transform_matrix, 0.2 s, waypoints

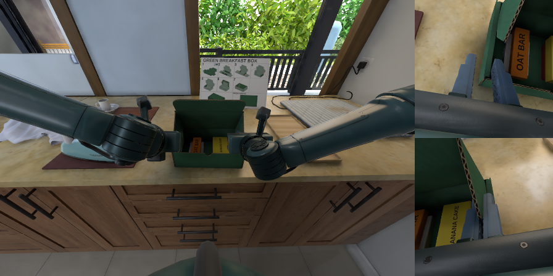R 504 -111 1000, 94 1 -35, 1 -100 2, 2. L 449 119 1003, 76 0 -65, -1 -100 -1, 22. Base. Head 0 36. Camera 116 0 1266, 81 0 -59, 0 -100 0
right matrix: 0.351 0.013 0.936 0.504 0.021 -1.000 0.006 -0.111 0.936 0.017 -0.351 1.000; gripper: 0.002
left matrix: 0.649 -0.007 0.761 0.449 -0.015 -1.000 0.003 0.119 0.761 -0.014 -0.649 1.003; gripper: 0.022
base: 0.000 0.000 0.000
head: 0.002 0.628

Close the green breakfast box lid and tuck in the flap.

right matrix: 0.349 0.012 0.937 0.504 0.016 -1.000 0.007 -0.112 0.937 0.012 -0.349 0.999; gripper: 0.000
left matrix: 0.782 -0.029 0.623 0.449 -0.040 -0.999 0.003 0.149 0.622 -0.027 -0.782 1.023
